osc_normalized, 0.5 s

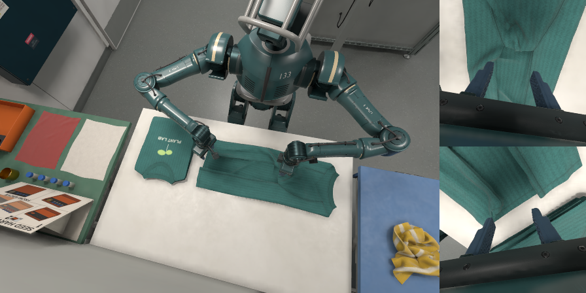R 383 -197 917, 0 0 -100, 93 -38 0, 60. L 368 166 945, 0 0 -100, 100 -9 0, 60. Base. Camera 676 13 1886, -32 -15 -93, -28 96 -6

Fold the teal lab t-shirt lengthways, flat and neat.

[0.045, 0.341, -0.001, -0.005, 0.008, 0.087, -0.10, 0.000, 0.000, 0.000, 0.000, 0.000, 0.000, -0.09, -0.003, -0.211, -0.082]
